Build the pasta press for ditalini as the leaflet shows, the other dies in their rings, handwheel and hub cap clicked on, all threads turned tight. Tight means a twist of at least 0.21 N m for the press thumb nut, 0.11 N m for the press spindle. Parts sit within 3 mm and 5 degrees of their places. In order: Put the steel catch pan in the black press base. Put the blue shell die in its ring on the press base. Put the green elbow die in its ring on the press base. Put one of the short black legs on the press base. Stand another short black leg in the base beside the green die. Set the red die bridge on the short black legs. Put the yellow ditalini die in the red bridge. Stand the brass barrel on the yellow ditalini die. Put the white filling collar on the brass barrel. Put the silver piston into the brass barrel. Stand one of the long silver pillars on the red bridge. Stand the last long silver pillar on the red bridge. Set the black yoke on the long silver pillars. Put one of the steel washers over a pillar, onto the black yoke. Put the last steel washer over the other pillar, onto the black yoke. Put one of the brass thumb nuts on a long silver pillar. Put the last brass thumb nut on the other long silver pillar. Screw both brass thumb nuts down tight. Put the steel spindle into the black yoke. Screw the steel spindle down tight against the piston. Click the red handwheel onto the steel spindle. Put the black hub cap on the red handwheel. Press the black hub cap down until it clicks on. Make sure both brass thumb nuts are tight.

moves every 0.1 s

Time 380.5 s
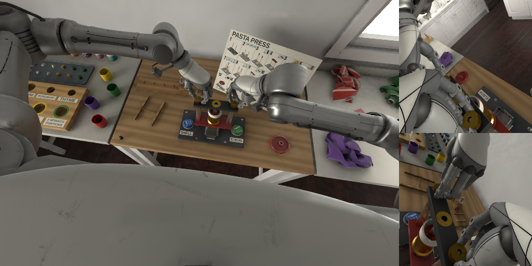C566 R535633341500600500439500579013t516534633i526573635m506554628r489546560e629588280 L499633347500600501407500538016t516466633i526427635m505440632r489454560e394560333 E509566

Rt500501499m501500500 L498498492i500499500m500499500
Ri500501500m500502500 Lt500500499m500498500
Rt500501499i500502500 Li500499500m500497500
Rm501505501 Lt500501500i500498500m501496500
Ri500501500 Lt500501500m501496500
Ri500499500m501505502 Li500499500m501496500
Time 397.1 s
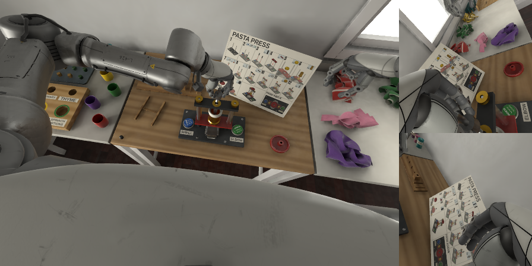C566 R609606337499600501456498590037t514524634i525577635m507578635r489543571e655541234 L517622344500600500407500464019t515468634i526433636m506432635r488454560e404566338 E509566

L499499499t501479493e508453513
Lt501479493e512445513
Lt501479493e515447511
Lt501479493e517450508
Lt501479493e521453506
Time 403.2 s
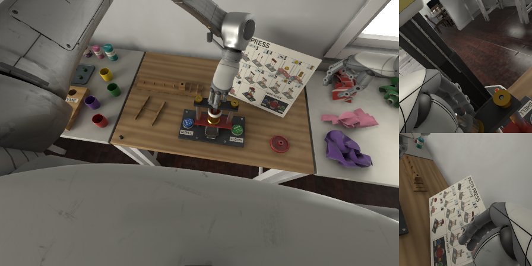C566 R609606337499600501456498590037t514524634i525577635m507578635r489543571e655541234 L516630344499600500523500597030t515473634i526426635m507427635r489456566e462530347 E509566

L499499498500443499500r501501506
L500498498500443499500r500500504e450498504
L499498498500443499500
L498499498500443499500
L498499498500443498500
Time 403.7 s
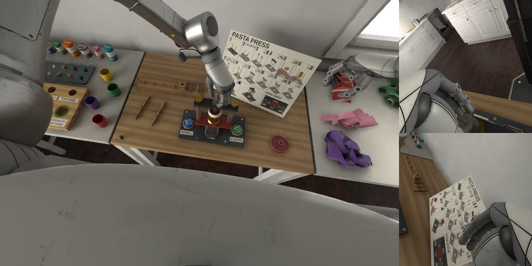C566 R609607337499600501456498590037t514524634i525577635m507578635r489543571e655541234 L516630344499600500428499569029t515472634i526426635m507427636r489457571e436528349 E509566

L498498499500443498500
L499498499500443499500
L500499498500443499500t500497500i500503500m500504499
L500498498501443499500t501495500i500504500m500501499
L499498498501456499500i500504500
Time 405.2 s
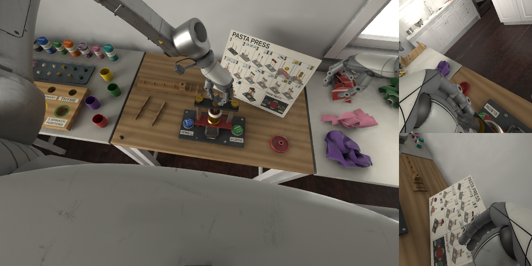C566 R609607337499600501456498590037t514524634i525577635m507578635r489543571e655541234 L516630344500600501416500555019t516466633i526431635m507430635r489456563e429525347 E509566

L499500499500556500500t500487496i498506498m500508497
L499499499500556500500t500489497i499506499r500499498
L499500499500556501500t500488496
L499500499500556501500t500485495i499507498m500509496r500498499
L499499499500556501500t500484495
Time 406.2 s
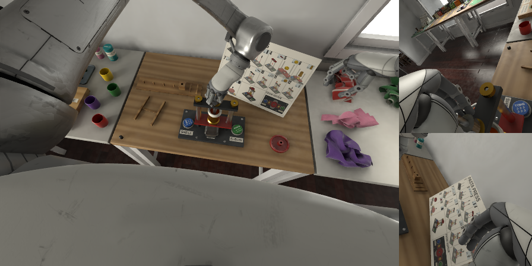C566 R609606337499600501456498590037t514524634i525577635m507578635r489543571e654540234 L516629345500600500573500569023t515470634i526431635m507430635r489454560e471528345 E509566

L498500499500455500500t500500499i500499500m500499500
L497500500500444500500i500498500m500498500
L497499499500443500500e456505509
L498499498500443499500t500501500
L499499498500443499500t500500501m500500499
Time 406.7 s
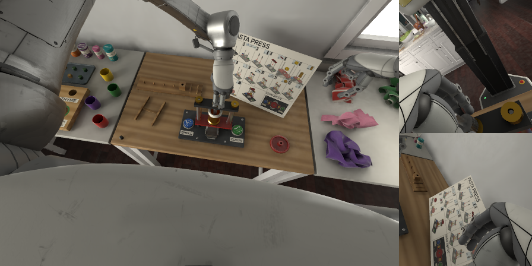C566 R609607337499600501456498590037t514524634i525577635m507578635r489543571e655541234 L516630344499600500482499598026t515470633i526429635m507427635r489454560e451531349 E509566

L499499498500443499500
L499498498500443499500e451491497
L499498499500443498500r500500501
L499498499500443498500i500499500
L499498498500443499500t500501500r500501504
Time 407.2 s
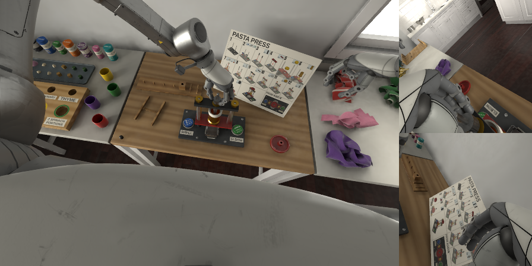C566 R609606337499600501456498590037t514524634i525577635m507578635r489543571e655540234 L516630344499600500406499534026t515470634i526428635m507427635r489454561e429525347 E509566

L499499498500443499500t500498500i500503500m500502500r500502510
L500498498501443499500i500504500m500504500
L499498499501467499500t501489497i499505499m500504499r500501505
L498499499501512499500t503473490i498511496m500510495r500500498
L498500500500543499500t504462483i497516494m499517492
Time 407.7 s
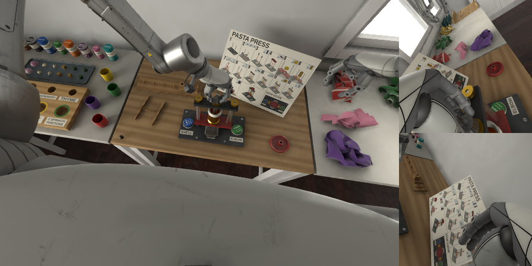C566 R609606338499600501456498590037t514524634i525577635m507578635r489543571e654541234 L516630344500600500400500496020t516467633i525432634m507429634r489456569e427520347 E509566

L497499501500554500500t503467486i498512495m499514494r500500497
L498499501500556500500t504465484i498515494m499516493r500500497
L500499501500556500500t503468485r500500497
L500499500500556500500t503470487i498515495m501516494r500500497
L500499500500556500500t502471488i498514496m501515494r500499497
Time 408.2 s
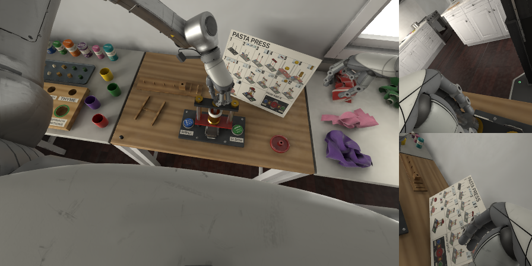C566 R609606337499600501456498590037t514524634i525577635m507578635r489543571e655541234 L516630344501600500445500584019t516465633i526431634m506429634r489456564e435530349 E509566

L500499499500556500500t502473489i498513496m500514494r500499497
L500499498500556501500t501475490i498512496m499513494
L500499498501556501500t501477492i498510497m500512496r500499498e559502495
L500499497501557501500t501479492i499509497m500511496
L500499497501557501500t500489497i499505499m500505498
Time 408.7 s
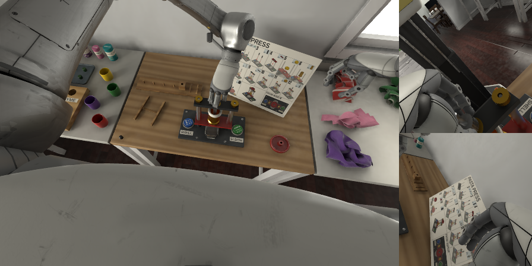C566 R609606337499600501456498590037t514524634i525577635m507578635r489543571e654540233 L516630345501600500544499590019t516466633i526432634m506429634r489455561e461531347 E509566

L500499497500556501500t500499500i500499500m499500500r500501501
L499499497500531501500t500499500m500499500
L498499497500488501500t500499499i500499500m500499500
L497499498500456500500t500499499i500499500m500498500e474508508
L497500499500445500500t500499499i500499500m500498500
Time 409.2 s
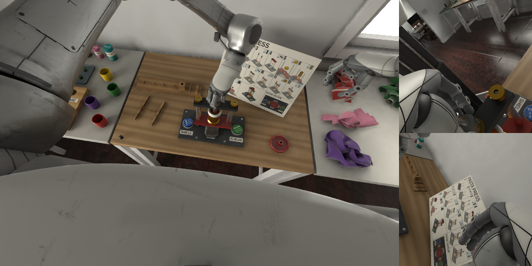C566 R609606337499600501456498590037t514524634i525577635m507578635r489543571e654541234 L515630345500600500542500591024t515469634i526430635m506427634r489456562e465531346 E509566

L497500499500443500500i500498500m500499500
L498499498500443499500i500499500m500501500
L499498498500443499500i500501500m500502500
L499498498500443499500
L499499498500443499500m500502500
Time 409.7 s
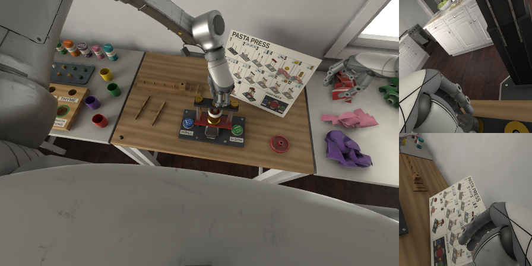C566 R609606337499600501456498590037t514524634i525577635m507578635r489543571e655540234 L516630344499600501443499582024t515469633i526429635m506428635r489456562e440531349 E509566

L499499498500443499500
L499499498500443498500
L499498499500443498500m500502499
L499498498500443498500t500493499i499503500m501503499r500501509
L500498498500444499500t502474491i498513496m500512495r500501507
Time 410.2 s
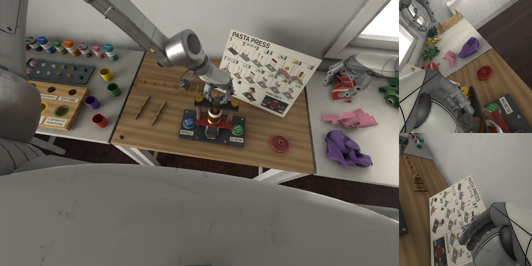C566 R609606337499600501456498590037t514524634i525577635m507578635r489543571e655541234 L516630344500600499400500493022t516467633i526430635m506429634r489457567e427522346 E509566

L499498499501456499500t505458480i497521492m500520491r500499502
L498498499501477500500t506456476i497522491m499521490r500500497
Lt505458478m499522490r500500497
Lt505461481i497521492m500521491r500499497
Lt504466484i497518493m501518492r500499497
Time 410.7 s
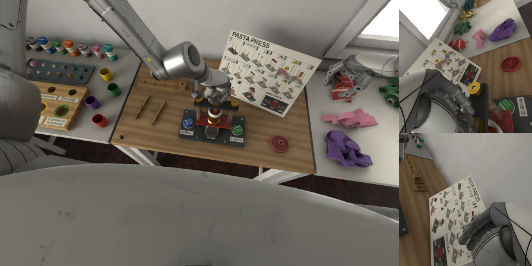C566 R609606338499600501456498590037t514524634i525577635m507578635r489543571e655541234 L516630344500600500407500464018t516465633i527432635m507430635r489455564e431517346 E509566

L499498500500512500500t502473489i497514496m501514495r500499497
L500499499500534500500t501478492i497511497m499512496r500499497
L499499500500550499500t501483495i498509498m500509497
L498499500500556500500t501485495i499506498m500507497r500499498
L498499500500556500500t500488497i499505499m500505498
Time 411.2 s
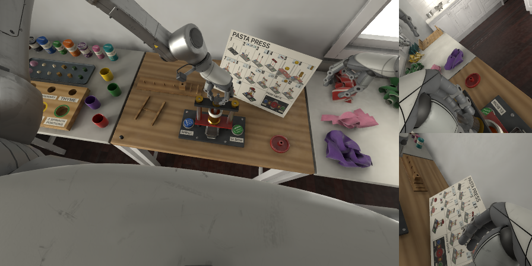C566 R609606337499600501456498590037t514524634i525577635m507578635r489543571e655541234 L516630344500600501407500536020t516466633i526431635m506430635r489454560e427525347 E509566

L499499500500556500500t500490497i499505498
L499499499499556500500t501486496i498507498m500507497
L499500499499557501500t501482494i498509497m500509496
L499499499500557501500t502479493i498510497m500510496e555508502
L499499499500556501500t502477492i498511497m500511496
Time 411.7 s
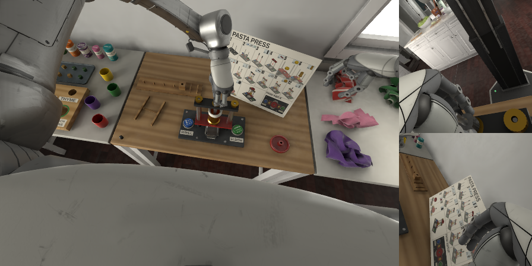C566 R609606337499600501456498590037t514524634i525577635m507578635r489543571e655540234 L516630344501600500484500599019t516466633i526431635m506430635r489454560e444533349 E509566

L499499498500556501500t502476491i498512496m500512495
L499499498500556501500t502476491
L499499498500556501500t501487496i499506498m500506498e551494489
L499499498501556501500t500499500i500499500m500499500
L498499498501532501500t500501500
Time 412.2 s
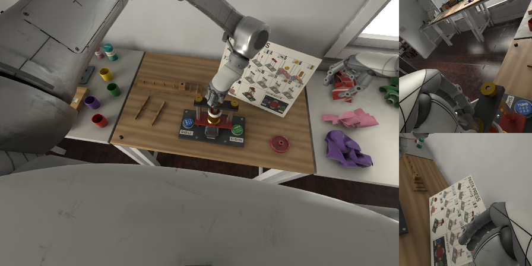C566 R609606337499600501456498590037t514524634i525577635m507578635r489543571e654540234 L516630344501600500574499568022t516468634i526430635m506429635r489454560e469530345 E509566

L497499498500488501500i500499500m500499500
L497499498500456500500i500499500m500499500
L496500500500445500500t500500499i500499500m500498500
L496500499499444500500m500499500
L498499498499444499500e451503506
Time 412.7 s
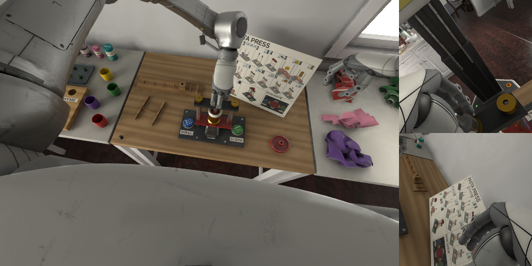C566 R609606337499600501456498590037t514524634i525577635m507578635r489543571e655541233 L516630344500600500502500600025t515469633i526429635m506427635r489454560e455533348 E509566

L499498498500443499500m500501500
L499499498500443499500
L498499498500444499500
L498499498500444499500
L498499498500443498500
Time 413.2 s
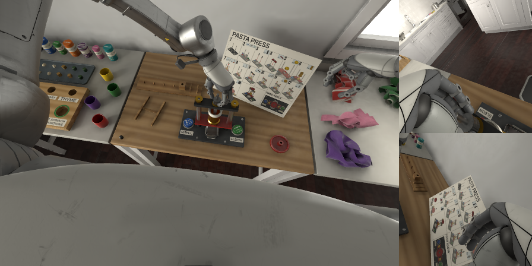C566 R609606337499600501456498590037t514524634i525577635m507578635r489543571e655541234 L516631344499600500415499553025t515469633i526429635m506428635r489454560e431529348 E509566

L499499498500443498500
L500498498500444499500t500500501i500503500m501499500r500503512
L500498498500444499500t500499501i500499500
L499499498
L498500499501512499500t500493498i499504499m500504499r500500502
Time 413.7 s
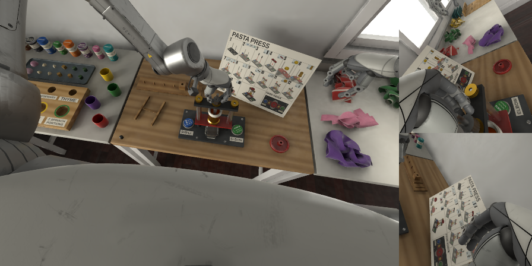C566 R609607338499600501456498590037t514524634i525577635m507578635r489543571e654541234 L516630344500600499402500479026t515470634i526428635m507427635r489457571e430518347 E509566

L497500500501544500500t502474491i498515496m499513495r500499497
L496500502501555500500t505457480i497523492m499521491r500500497
L498499502500556500500t506455476i497522491m499522489r500500497
L499499501500556500500t505459479m499522490r500500497
L500499500500556500500t504463482i496520492m498521491r500500497e537515506
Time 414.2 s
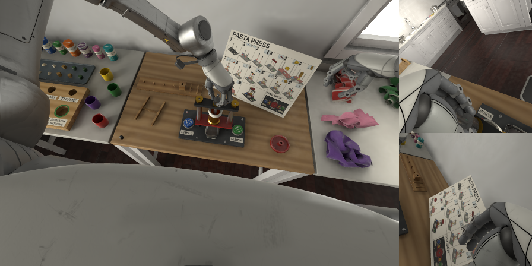C566 R609606337499600501456498590037t514524634i525577635m507578635r489543571e655541234 L516631344500600501429500570018t516465633i527433634m509429634r489456567e430531348 E509566

L500499500500556501500t503468486i496517494m497518493r500500497
L500499499500556501500t502474490i496513496m498514495r500499497
L500499499500556501500t501481493i497509497m499511496r500499497
L500499499500557501500t501486496i498507498m500508498r500499497
L500500498500557501500t500490497i499505498m500506498r500499497
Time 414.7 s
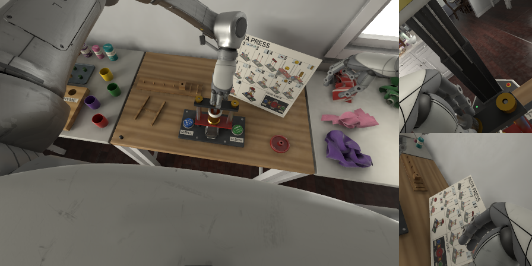C566 R609606337499600501456498590037t514524634i525577635m507578635r489543571e655540234 L516630345501600500524500597019t516467633i526433635m507429635r489455562e454534348 E509566

L500499498501556501500t500494499i499503499m500503499r500500499e552495490
L500499498501556501500t500499500i500499500m500500499r500500502
L500499497500532501500t500499500m500499500
L499499497500488501500t500499499i500499500m500499500
L497500498500456500500t500499499m500499500
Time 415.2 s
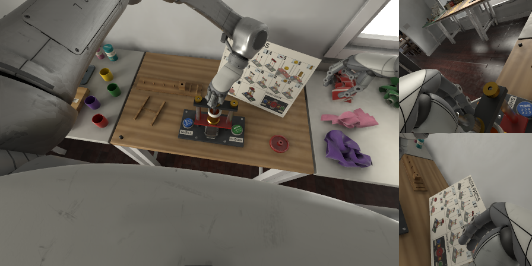C566 R609606337499600501456498590037t514524634i525577635m507578635r489543571e654541234 L516630344500600500559500581024t515469634i526431635m507428635r489455563e467532346 E509566

L496500500500446500500t500499499i500499500m500498500e461509509
L497500499500444500500t500501499i500498500m500497500e456504507
L498499498500444499500i500497500m500499500
L499499498500444499500t500501500i500499500
L499498498500444499500t500502501i500499500r500501503
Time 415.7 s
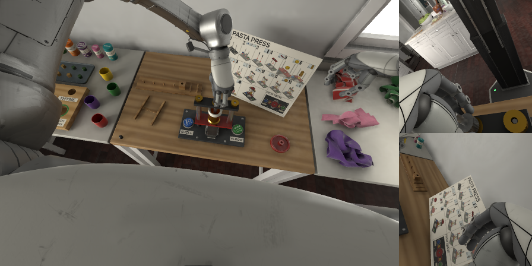C566 R609605337499600502456498590037t514524634i525577635m507578635r489543571e655540234 L516630344499600501461499592027t515470633i526428635m507426635r489455564e444533349 E509566

L498499498500444499500r500501505
L498499498500444498500m500500501r500501506
L499499498500443498500i499499501
L499498498500443498500r500500503
L500498498500444499500t500498500i500503500m500503500
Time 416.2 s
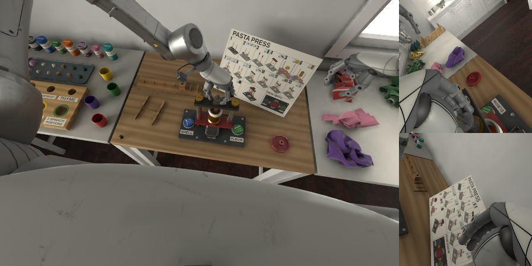C566 R609605337499600501456498590037t514524634i525577635m507578635r489543571e655540234 L516630344499600500401499513029t515472634i525427636m507427635r489456571e426525347 E509566

L501498497500444499500t501496501i500505500m500505500
L499499498501457499500
L497499499501478500500t500499500i500501500m500501500
L497499499501494500500t501489497i499505498m500505498r500500499
Lt502480493i498510496m500510495r500500497
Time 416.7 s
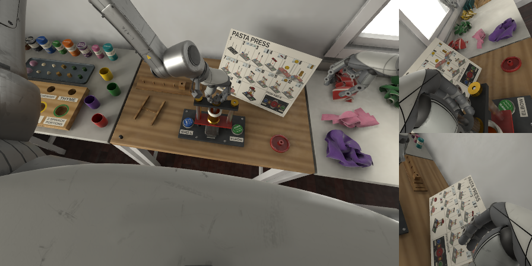C566 R609605338499600501456498590037t514524634i525577635m507578635r489543571e654540234 L516630344500600500407500464021t516468634i526431635m507430636r489456571e432515346 E509566

Lt501486495i499508497m500508496
L499499499500512500500t501486495i498509497m500508496r500500497
L499499499500534500500t501484495i498511497m499510496r500500497
L498499499500550500500t502478492i498512496m499511495r500500497
L497499500500556500500t502474491i498513496m500512495r500500497
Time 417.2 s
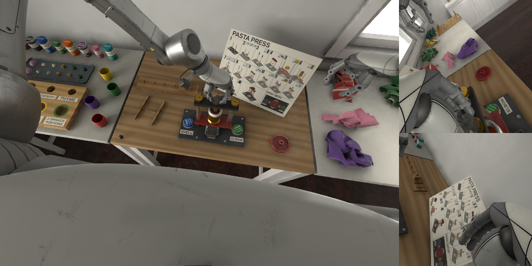C566 R609605337499600501456498590037t514524634i525577635m507578635r489543571e655540234 L516630344500600500401500516019t516467633i526432635m506431634r489456566e427522346 E509566

L498499500500556500500t502475491m500512495r500499497
L498499500500556500500t501476491r500499497
L499499500500556500500t501478492r500499497
L499499499500557500500t501480493i498512496m500512496
L499499499500556500500t501481494m500511496r500499498e553508503
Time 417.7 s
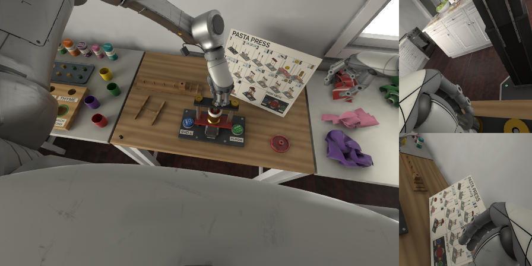C566 R609606337499600501456498590037t514524634i525577635m507578635r489543571e654540234 L516630344501600500464500593019t516467633i525432635m506431635r489455561e437534349 E509566

L499499499500556501500t500482494i499511496m500510496
L499499499500556501500t500484495i499510497m500509496r500499499
L499499498501555501500t500485495i499509497
L499499498501555501500t500492498i499504499m500504499
L499499498501556501500t500499500i499500500m500500501e547489488
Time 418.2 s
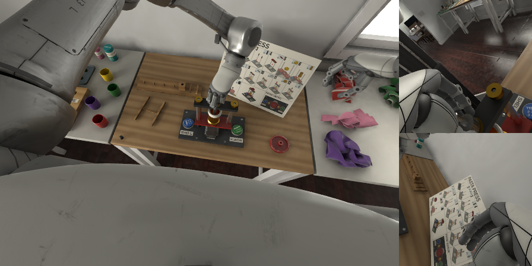C566 R609607337499600501456498590037t514524634i525577635m507578635r489543571e654541234 L516631344501600500562500579020t516468634i526432635m506431635r489454560e463535347 E509566

L499499499501531501500t500499500i500499500m500499500
L498499499500487501500t500499500i500499500m500499500
L497499499500455500500t500500499i500499500m500498500
L496500500500445500500i500499500m500498500
L497499499500444499500t500500499i500498500m500498500e454506508
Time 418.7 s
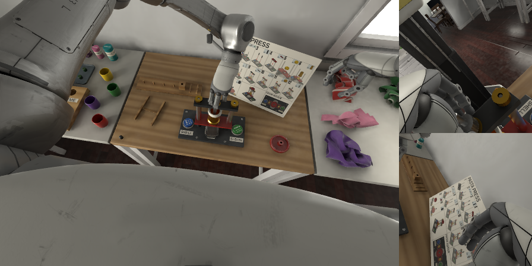C566 R609606337499600501456498590037t514524634i525577635m507578635r489543571e654541234 L516631344499600500522500597024t515470633i526430635m506428635r489454560e459536348 E509566

L498499498500443499500t500501500
L499499497500443499500
L499500497500443499500
L499498499500443499500r500501501e453491496
L499498499500443498500i500499500r500502505
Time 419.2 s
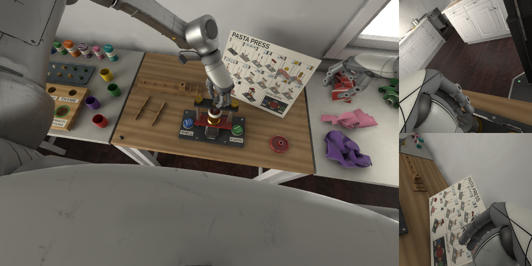C566 R609606337499600501456498590037t514524634i525577635m507578635r489543571e655540234 L516631344498600501428498569026t515471633i526428635m506427635r489454561e434533349 E509566

L499498498500443498500t500501501r500502506
L499497498500443498500r500501505
L500498498500443499500t500499501i500503500m501503500r500501507
L501498498500443499500i500501500m501502500
L499499498501468499500t501487497i499505499m500506498r500500503
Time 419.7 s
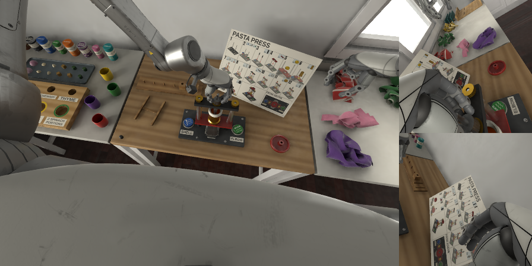C566 R609606337499600501456498590037t514524634i525577635m507578635r489543571e655540234 L516630344500600499403499477025t515470634i526429635m507429635r489457571e431518346 E509566

L498499499501512499500t503471489i498513496m499514494r500499498
L498499500500544499500t504464484i497517494m499518492r500500497
L496499502500555500500t504465485i498513495m499515493r500500497
L498499502501556500500t503468487i498513496m499516494r500500497
L500499501500556500500t502471488r500500497
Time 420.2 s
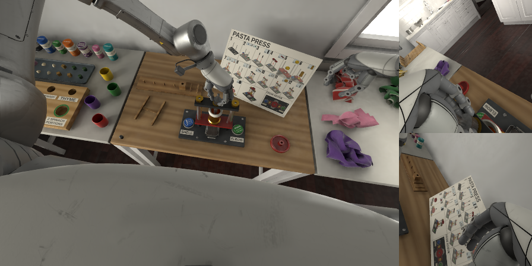C566 R609606338499600501456498590037t514524634i525577635m507578635r489543571e655540234 L516630344500600500416500555018t516466633i526433634m506429635r489456567e427530348 E509566

L500499501500556500500t502474490i498513496m500516494r500500497
L500499501500556500500t501477492i498510497m501513495r500499497
L501499500500556500500t501481494i499507498m501510496r500499497
L501499500500556501500t500484495i499505498m500509497r500499497e557505500
L501499499501556501500t500486496i499504499m500507498
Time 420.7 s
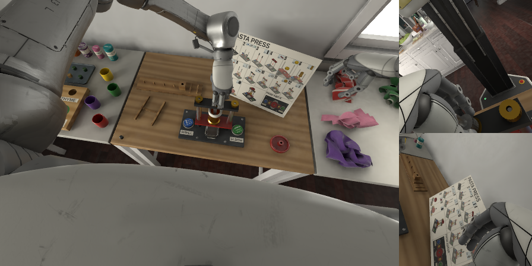C566 R609607337499600501456498590037t514524634i525577635m507578635r489543571e655541234 L516632344501600500504500600019t516467634i526433635m506429635r489455562e448538349 E509566

L501499498501556501500t500488497r500499498
L501499498501556501500t500494499i499502500m500504499r500499500e553492490
L500499497501556501500t500499500i501500500m499500500r500500501
L500499497500531501500t500500499i500499500m500499500
L499499498500488501500r500501501
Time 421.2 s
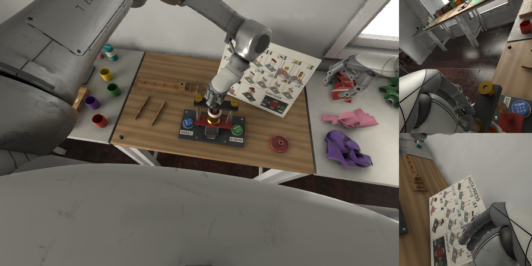C566 R609606337499600501456498590037t514524634i525577635m507578635r489543571e654541234 L516631344500600500572500570023t515469634i526431635m506429635r489455562e468534346 E509566

L498500499500456500500t500499500i500499500m500498500
L496500499500445499500t500499500m500498500
L497500499500444499500t500501500i500498500m500498500
L498499498500444499500i500499500m500499500e451501505
L499498498500444499500
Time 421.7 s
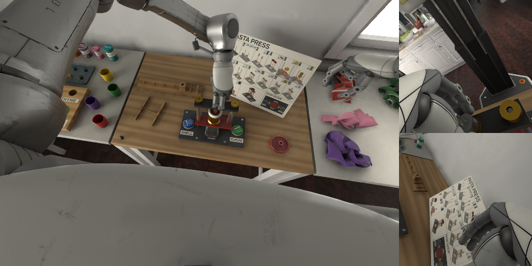C566 R609608337499600501456498590037t514524634i525577635m507578635r489543571e655542233 L516633344499600501481499598026t515470634i526429635m506426635r489455562e448539349 E509566

L499498498500443499500m500501500
L499500498500443499500
L498499498500444499500t500501500i500499500r500501503
L499498498500444498500r500501504
L500498498500443498500
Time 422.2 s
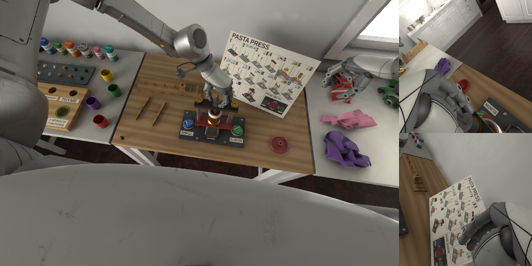C566 R609608337499600501456498590037t514524634i525577635m507578635r489543571e655542234 L516633344499600500406499534027t515471634i526428635m506427635r489456565e426532348 E509566

L500498498500444498500t500497500i499499500r500500507
L501498497500444499500t501496500e527462496
L499498498501456499500t500499500r500500504
L497499499502477500500t501489497i499506499m500506498r500500499
L497498500t503472490i498515496m500514494r500500497
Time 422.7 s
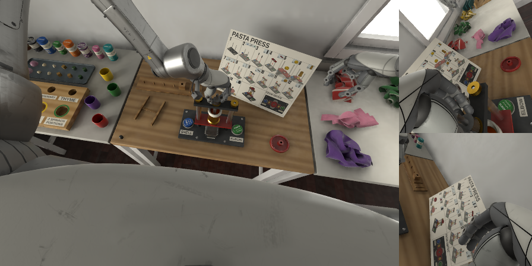C566 R609606338499600501456498590037t514524634i525577635m507578635r489543571e654540234 L516631344500600500407500464022t516468633i525430635m507429635r489456570e434516346 E509566

Lt505457479i497522492m499522490r500500497
Lt505458478i497521492m499522490r500500497
L500499499500512500500t505460480i497522492r500500497
L500499499500534500500t504463482i498521492m500520491r500500497
L499499500500551500500t503466485i499518494m500517493r500500497
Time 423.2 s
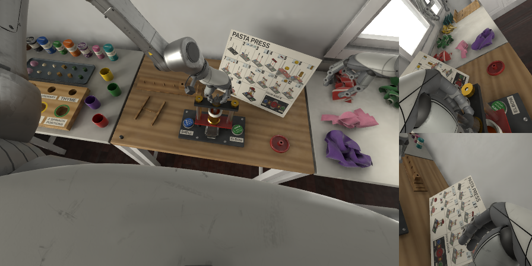C566 R609606338499600501456498590037t514524634i525577635m507578635r489543571e655541234 L516631344500600500400500496019t516466633i525432635m507431634r489456565e430519347 E509566

L498499500500556500500t503471488i499514495m500514494r500499497
L498499499500556500500t501478492i498510497m499511496r500499497
L499500499500556500500t501483495i498508498m499509497r500499497
L499500499500556500500t500487496i499507498m500507497
L499500499500556500500t500488497i499506499m500506498r500499498
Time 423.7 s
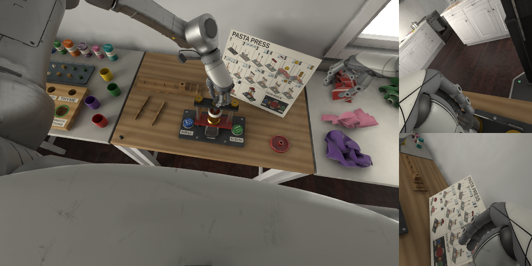C566 R609606337499600501456498590037t514524634i525577635m507578635r489543571e655540234 L516631344501600501445500584020t516467634i526431635m506430635r489455561e432536349 E509566

L499500499500556501500t500488497
L499499499500556501500t501484495i499508498m500508497r499499499
L499500498500556501500t501482494i499509497m500509497
L499500498500556501500t501481494i499510497m500510497r500499500
L498500498501556501500t500490498i499504499m500505499
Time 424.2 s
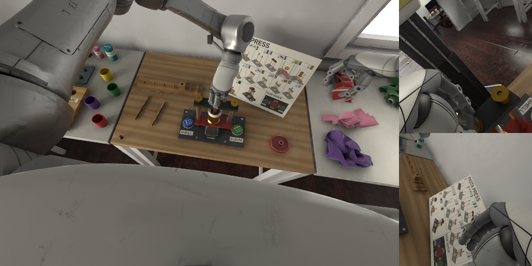C566 R609606337499600501456498590037t514524634i525577635m507578635r489543571e654540234 L516631344501600499544500590020t516467634i526432635m506431635r489454560e457538348 E509566

L498499498501556501500t500499500i500499500m500499500r501500500e548487489
L498499498501531501500t500500499r500501500
L498500499501487501500t500500499i500498501m500498500
L497500499500456500500m500498500
L497500500500445500500t500499500i500498500m500498500
